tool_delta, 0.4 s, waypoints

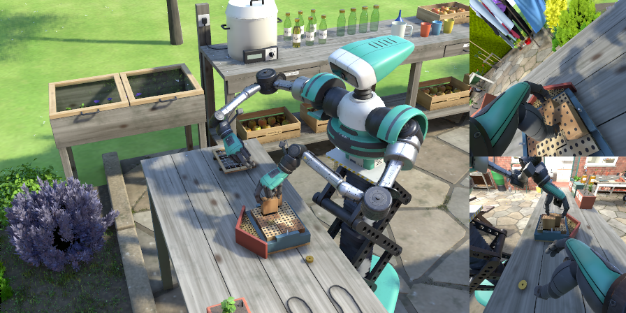R 21 1118 1815, 57 82 5, 10 -1 -100, 73, tips 15 3 124, 24 90 125, 7 92 125, -10 40 66, -21 40 59. L 88 1125 1547, 0 100 2, 95 0 31, 54, tips 15 -12 124, 24 -81 125, 6 -81 125, -10 -42 56, -22 -42 51. Base. Camera 1263, -2 52 86, 100 4 0

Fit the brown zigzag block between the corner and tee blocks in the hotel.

R500500500500500500501t500500500i500501500m500501500r500500500l500500500 L499499507501501500485t502484499i500507499m500507499r500499500l501501501 B500500500
